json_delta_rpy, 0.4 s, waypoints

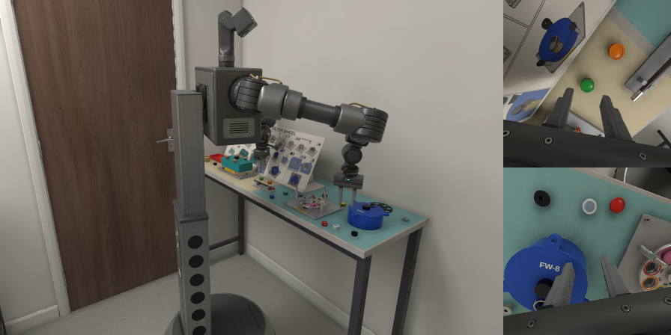R 488 -246 90, -1 0 -100, -74 68 0, 39. L 344 347 64, 1 0 -100, -74 -67 -1, 40. Base. Camera -311 -1300 639, 32 90 -30, 94 -34 1

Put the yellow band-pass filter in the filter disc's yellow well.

{"right": {"position": {"x": 87.7, "y": 136.1, "z": -22.8}, "rotation": {"roll": 0.1, "pitch": -0.2, "yaw": 0.0}}, "left": {"position": {"x": 0.0, "y": -0.1, "z": 0.0}}}
